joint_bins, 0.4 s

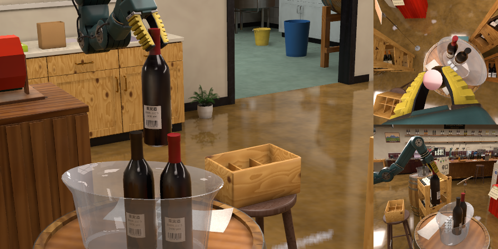R joints -2 0 90 53 10 -111 167, 487 -6 477, 50 18 -85, 35 -94 1, 27. Torso joints 555. Base. Camera 1910 -641 723, -86 43 -28, 46 89 -3

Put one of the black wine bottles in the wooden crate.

86 104 133 147 128 129 128 18 128 128 128 128
